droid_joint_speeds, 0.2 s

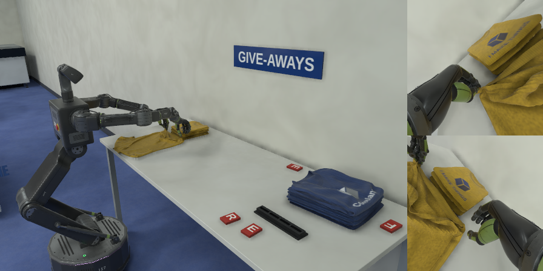R joints 91 29 -102 65 79 -37 22, 693 -148 75, 13 4 -99, 92 37 13, 26, tips 15 27 124, 21 67 125, 4 67 125, -13 68 122, -28 70 109. L joints 84 27 -101 63 56 -31 47, 714 149 31, 23 -7 -97, -95 20 -24, 0, tips 16 -53 119, 22 -56 126, 3 -54 125, -13 -49 121, -28 -51 109. Torso joints 348. Base. Camera -382 -2034 828, 52 78 -34, 83 -56 -3

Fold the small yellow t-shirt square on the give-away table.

[-0.03, 0.02, 0.33, -0.36, 0.90, -0.46, -1.44, 0.71, 0.000, 0.000, 0.000, 0.000, 0.008, 0.000, 0.000, 0.005, 0.000, 0.000, 0.000, 0.000, 0.000, 0.000, 0.000, 0.00, 0.00, 0.00, 0.00, 0.00, 0.00, 0.00, 1.00, 0.000, 0.000, 0.000, 0.000, 0.000, 0.000, 0.000, 0.000, 0.000, 0.000, 0.000, 0.000, 0.000, 0.000, 0.000, 0.000, 0.000, 0.000, 0.00]
